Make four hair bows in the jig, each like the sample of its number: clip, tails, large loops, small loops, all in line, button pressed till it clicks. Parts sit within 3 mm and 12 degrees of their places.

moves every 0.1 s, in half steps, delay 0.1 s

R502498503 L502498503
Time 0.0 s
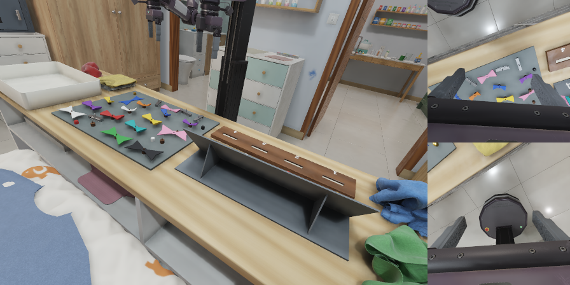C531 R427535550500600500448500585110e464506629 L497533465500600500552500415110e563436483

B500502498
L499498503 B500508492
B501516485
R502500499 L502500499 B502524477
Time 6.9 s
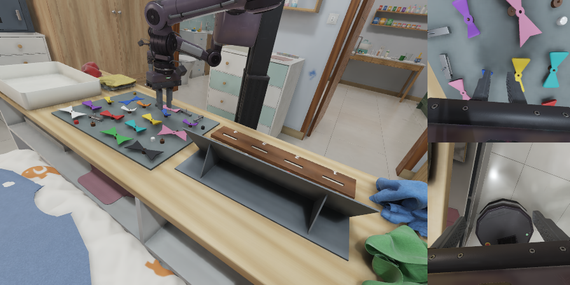C531 R426582556500600500520500598110e506555588 L465577428500600500425500433025e529482404

R502500515500504500500 L531498511500538500500
L528498511500538500500
R500498504 L528498511500536500500
L529500512500536500500e525502503
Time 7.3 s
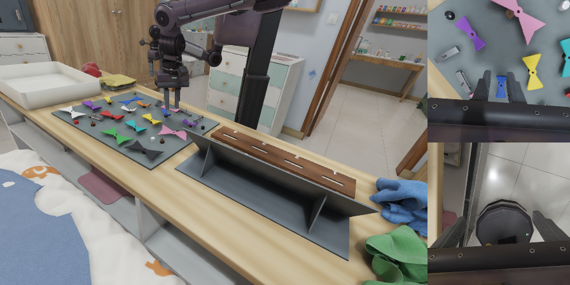C531 R426582559500600500523500597110e507556589 L471577430500600500409500457025e534481405

L529500512500538500500e527504504
L529498512500538500500
R503500501 L531498511498538501500
L531498511500536500500
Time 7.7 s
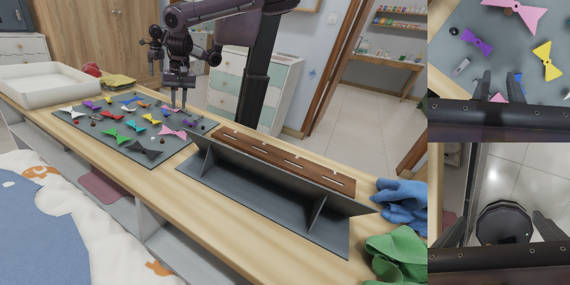C531 R426582559500600500523500597110e506556589 L477577433500600500401500485025e540481406

L529498512500536500500
L529498512500538500500
L531500511500538500500
L529500512500538500500
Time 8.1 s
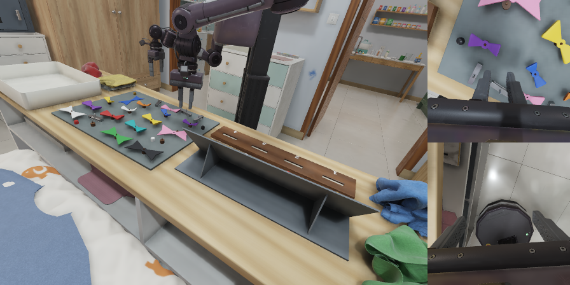C531 R426583559500600500523500597110e507556589 L483577435500600500401500514025e545480407

L531498511500536500500e524498508
L534498512500536500500e532498513
L536498515500532500500
L536498515500520500500
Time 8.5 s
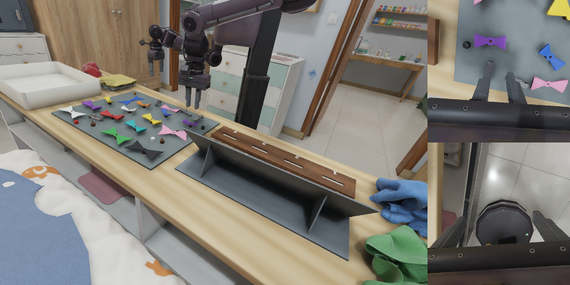C531 R426582559500600500523500597110e507555589 L489577437500600500407500538025e551479410

L528498511500510500500
L516500506
hold
hold
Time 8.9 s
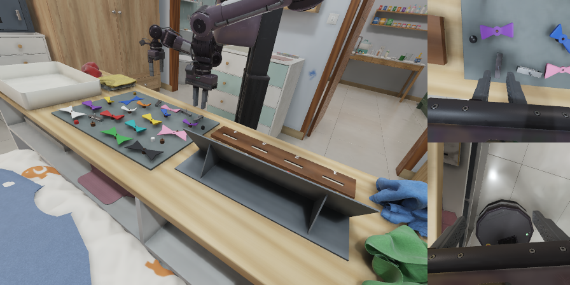C531 R426582559500600500523500597110e507556589 L495577439500600500414500550025e556477412

L501498502
hold
hold
R502498503 L504498502
R503498505 L505498504
